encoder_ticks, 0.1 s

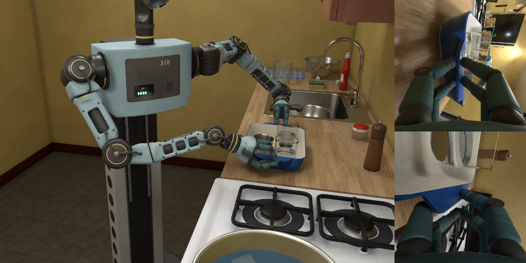R joints 28 -8 -68 86 2 -37 21, 415 293 78, 48 79 -38, 19 33 93, 1, tips 19 -12 131, 19 6 129, -19 5 130, -19 -5 130. L joints 84 128 -130 77 -4 84 -132, 176 546 77, 71 -62 -33, 25 -22 94, 1, tips 19 7 130, 19 -10 131, -19 -10 131, -19 7 130. Torso joints 767. Camera 1249 -518 622, -79 49 -37, 52 85 1
2362,1956,1270,3022,2076,1629,2292,1,19,-12,131,19,6,129,-19,5,130,-19,-5,130,3004,3503,574,2928,2003,2999,543,1,19,7,130,19,-10,131,-19,-10,131,-19,7,130,767

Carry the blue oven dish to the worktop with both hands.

2370,1966,1251,3015,2068,1645,2323,1,18,15,115,20,-20,113,-19,-27,106,-19,27,106,3019,3496,551,2914,2002,2998,528,0,19,-10,121,19,26,104,-19,26,103,-19,-21,111,768
